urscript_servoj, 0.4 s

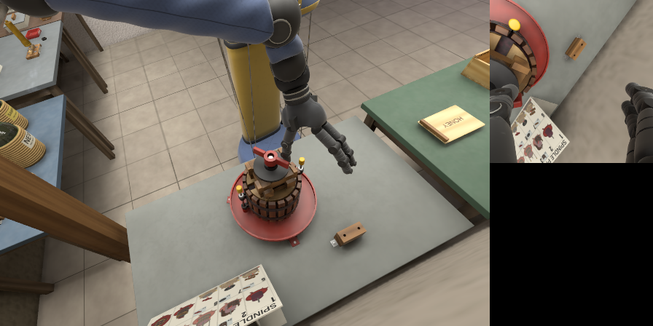R joints 103 57 -115 123 -59 -25 122, 744 -300 1104, 46 5 -88, 77 46 43, 152, tips 0 -91 177, 15 90 178, -15 91 178. Torso joints 878. Base. Camera 993 -583 1631, -54 18 -82, 47 87 -11
servoj([1.8055, 0.9953, -2.0069, 2.1505, -1.0283, -0.4338, 2.1358])
rq_move(0)
set_thumb([0.000, -0.091, 0.177])
set_index([0.015, 0.090, 0.178])
set_middle([-0.015, 0.091, 0.178])
set_torso([0.878])
set_base([0.000, 0.000, 0.0000])

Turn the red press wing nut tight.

servoj([1.8122, 1.1115, -2.0178, 2.1190, -0.9810, -0.3990, 1.9746])
set_thumb([0.000, -0.092, 0.177])
set_base([0.000, 0.000, 0.0001])
